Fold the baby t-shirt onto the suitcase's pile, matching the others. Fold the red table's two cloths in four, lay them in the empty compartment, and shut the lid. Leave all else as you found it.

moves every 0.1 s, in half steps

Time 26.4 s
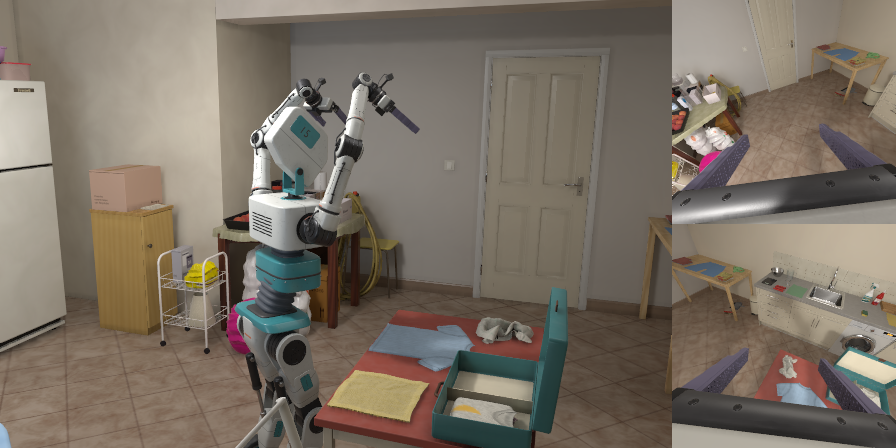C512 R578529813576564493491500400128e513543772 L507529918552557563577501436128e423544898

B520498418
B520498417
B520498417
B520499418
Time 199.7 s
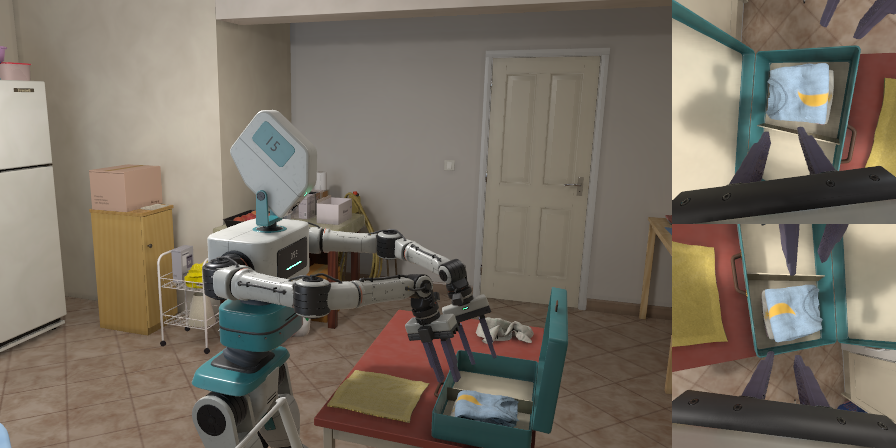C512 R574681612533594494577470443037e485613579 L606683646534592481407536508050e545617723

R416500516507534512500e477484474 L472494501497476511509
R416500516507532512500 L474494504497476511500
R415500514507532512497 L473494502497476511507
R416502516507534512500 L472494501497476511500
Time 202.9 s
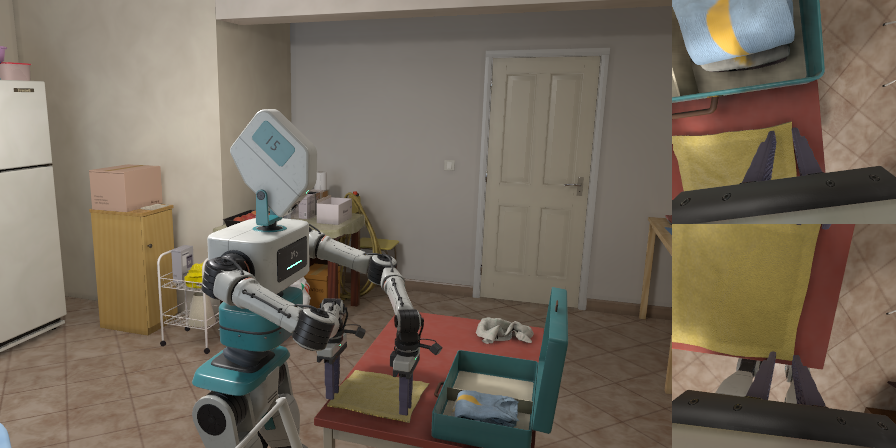C512 R498716657500600500464500407030e486635584 L549716635500600500465500406030e537633708

hold
R500506500 L501506502
R501518502 L501518502e498500501
R502526503 L501526502
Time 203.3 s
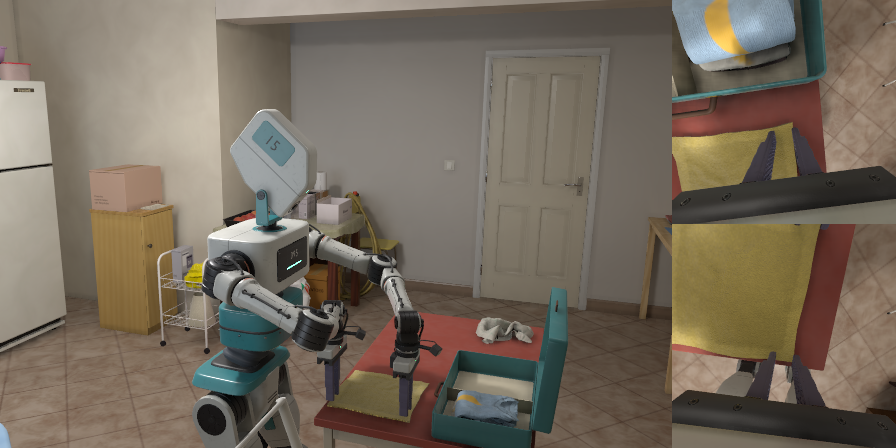C512 R498717657500600500464500407030e485636585 L549717635500600500464500407030e537634708

R500526504 L500526500
R500518504500498500500 L498520501
R501508502
L500502500498500501500
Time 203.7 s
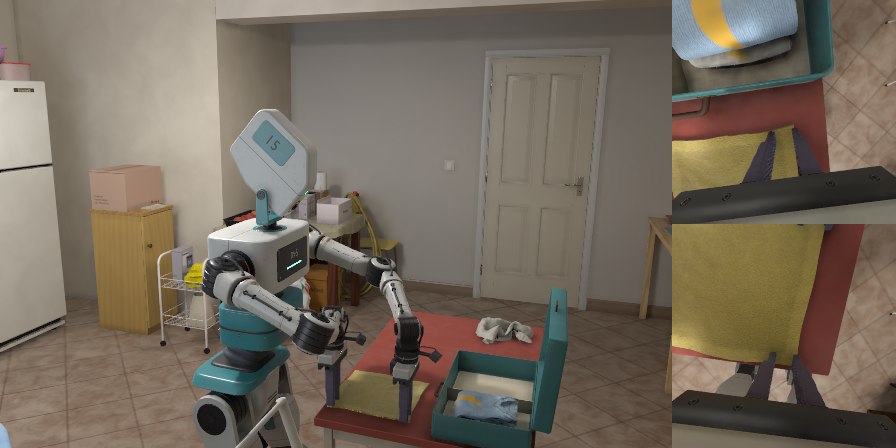C512 R498722658500600500465500406030e486638586 L549722635500600500464500407030e537636707

L500500500
hold
L500500500
R499504498 L500504500
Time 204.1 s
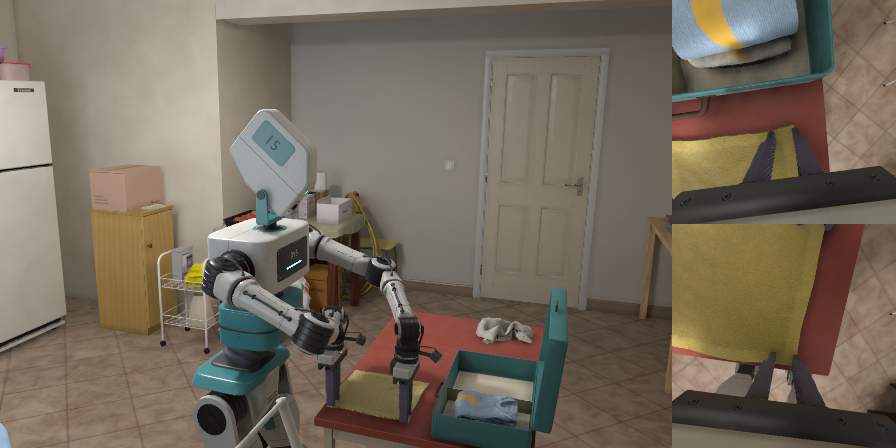C512 R498722658500600500465500406030e485638586 L549722635500600499464499407030e537636707

R500506500
R500506500 L500504500
L500504500
R500506500 L500506500
hold
R500504500
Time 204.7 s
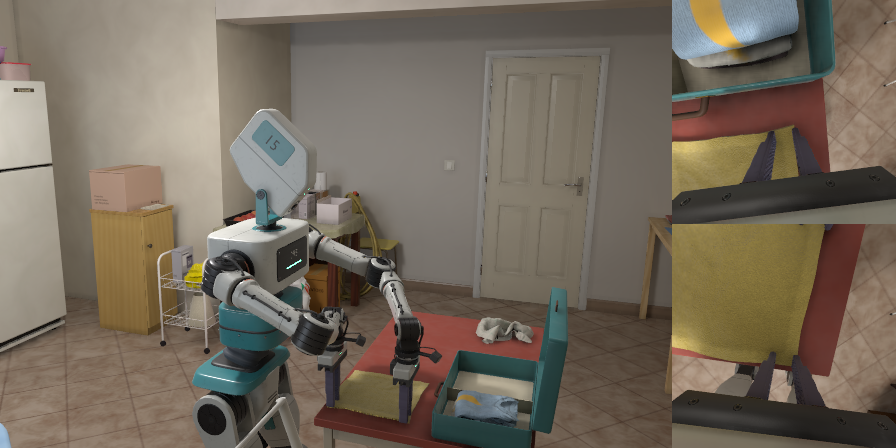C512 R498723658500600500465500406030e485638586 L549723635500600499464499407030e537636707

hold
R500504500501500502496 L500506500500500500496
R500506500
R501506502500500500492 L501506502500500500492
R502504503 L500506504
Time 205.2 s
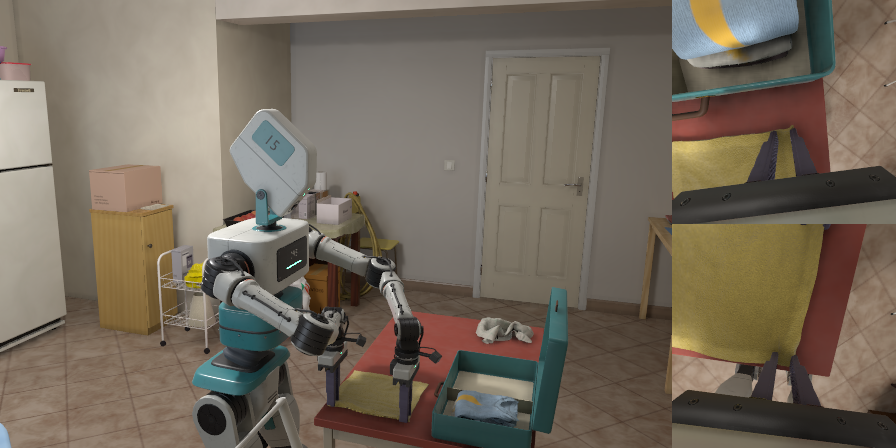C512 R498723658500600501465501406022e485639586 L549723635500600500464500407022e537636707

R500506504498500501495 L501504506500500500495
R501506506 L502506508
R500504504501500502495 L503506505500500500495
R501506506 L504506507
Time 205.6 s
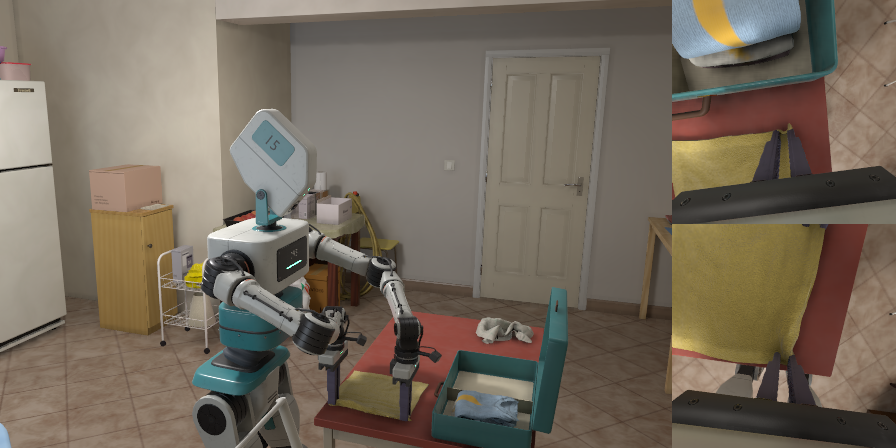C512 R498723659500600500465500406014e486639587 L549723636500600499464499407013e537636708

R500506504500500500496 L504506507500500500496
R501506506 L504506507
R501508506500500500496 L504508507500500500496
L504506507
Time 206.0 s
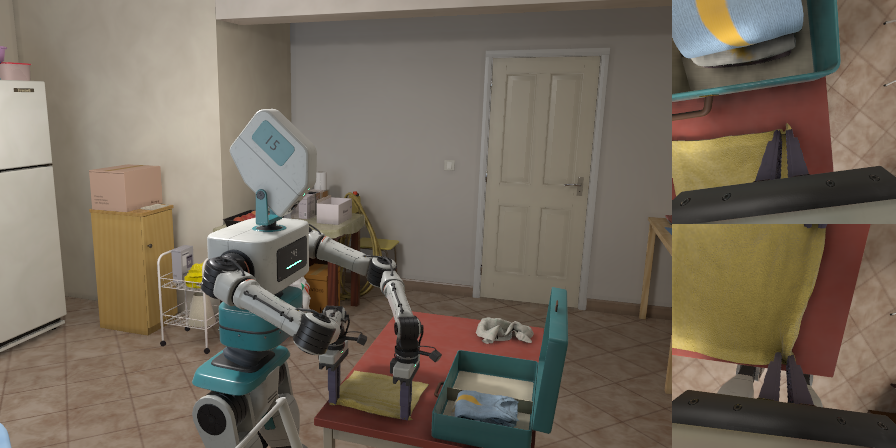C512 R499723660500600500465500406010e487639588 L549723637500600499464499407009e538636709

R499506505501500502495 L505506509
R500506507501500502495 L505508509
R500506507 L505508509
R500504504
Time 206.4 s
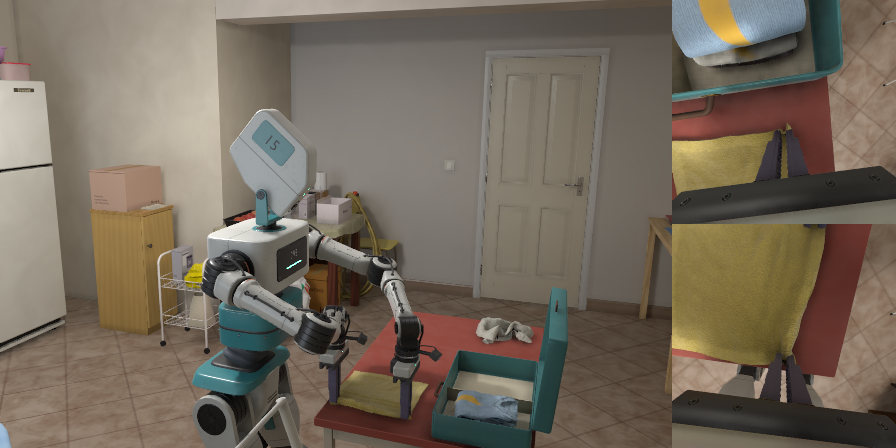C512 R499723661500600500464500407008e487639589 L550723638500600498464499407009e538636710

hold
R499506503
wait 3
R499504503
hold
hold
R501484509504500502500 L507488512501498502500
R505464516 L510468520499498503500
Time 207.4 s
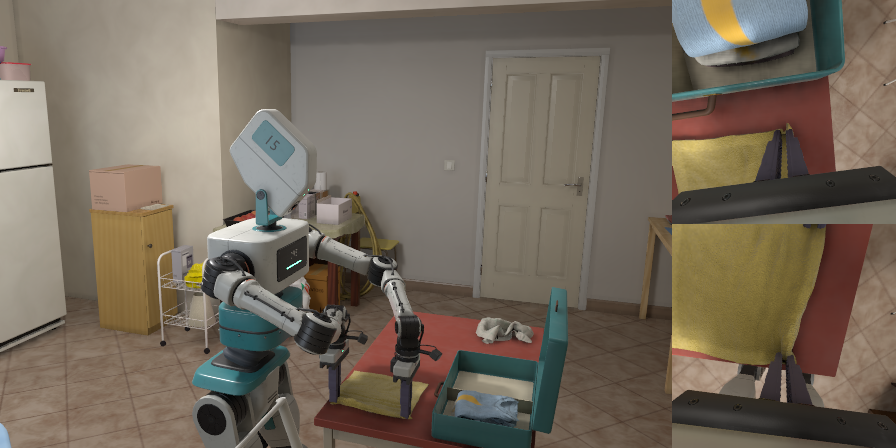C512 R499721662500600501464501407008e487639589 L550722639499600499464499407009e539636711

R508456521504500502500 L511456522495498503500
R506458525505500504500 L510456524495498503500
R509460527505500504500 L512460528493500504500
R513464529504500502500 L514464531493500504500
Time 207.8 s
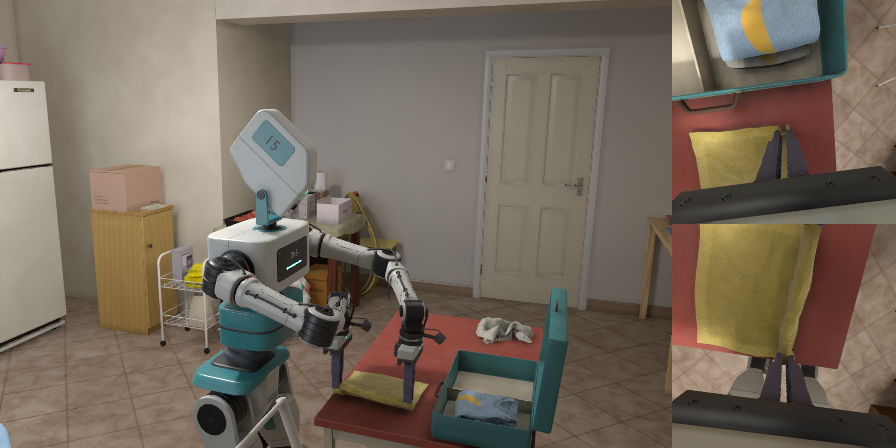C512 R501712667498600504464503407008e489635591 L552712644497600495465494407009e543632721

R514468534504500502500 L516468535493500504500
R516472537504500502500 L516472537493500504500
R517476539504500502500 L517476539493500504500e509486553
R516482542505500504500 L519480542495500503500
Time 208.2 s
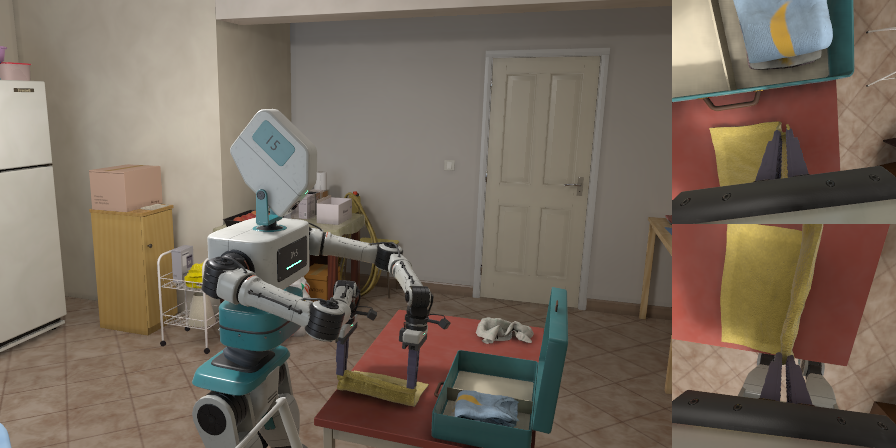C512 R504706674496600506464504407008e493633597 L555706651494599490465488407009e545629733

R517486543 L518488545495500503500
R515492540504500502500 L516492542493500504500
R510496524 L511496526
R502498508
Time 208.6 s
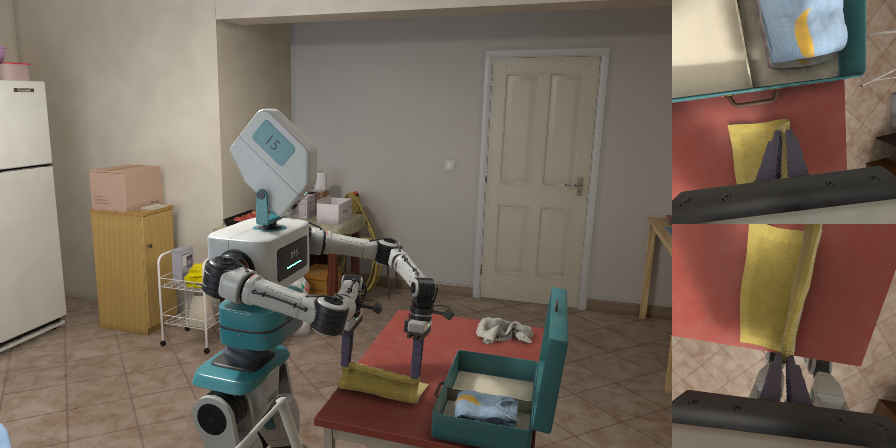C512 R508703683494599509464506407008e495633603 L559704661492598485466483408009e545628743

hold
hold
hold
hold
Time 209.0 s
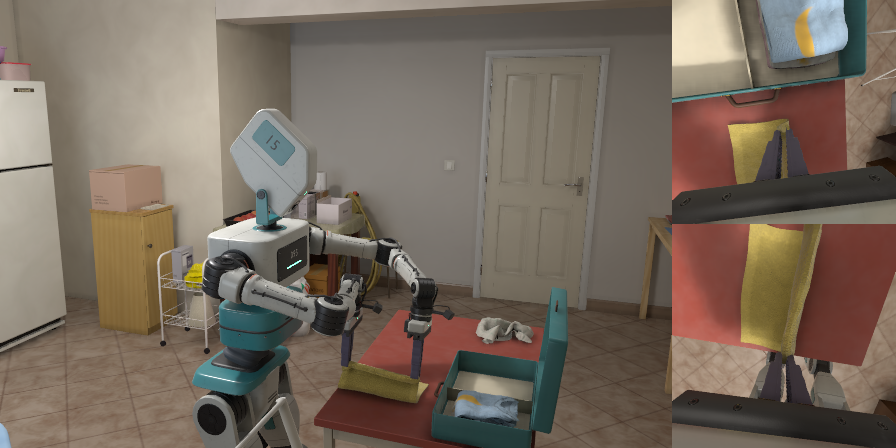C512 R508703682494599509464506407008e495633603 L559704661491599485466483408009e545628743

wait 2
R508502514503502501500e505498511 L505500511497498502500
R515506528504502502500e507502524 L510502524493498504500
R516508537504500502500e508506533 L515506536492500502500
R515512540504500502500e507508535 L516510537492500502500
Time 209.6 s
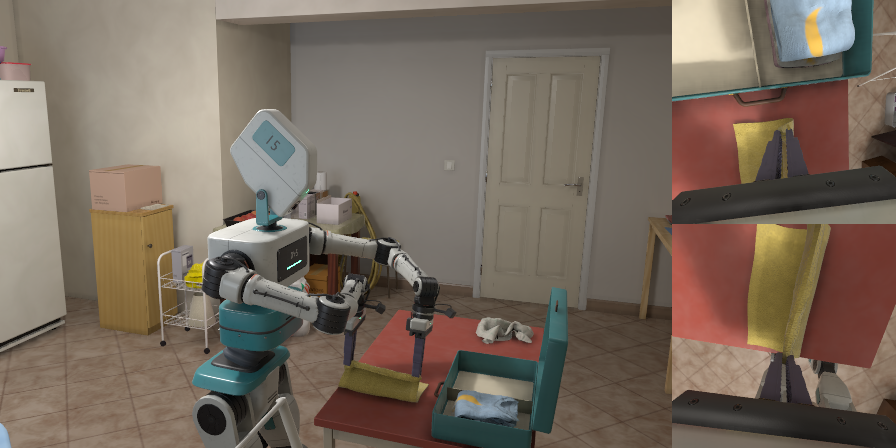C512 R511704688493599511463508407008e497634607 L561704665490598482467479408009e545629749

R516518537504500502500 L516516537493500504500
R516522535504500502500 L516522537493500504500
R513524532505500501500 L514526534493500504500
R512528530505500501500 L512530530493500504500
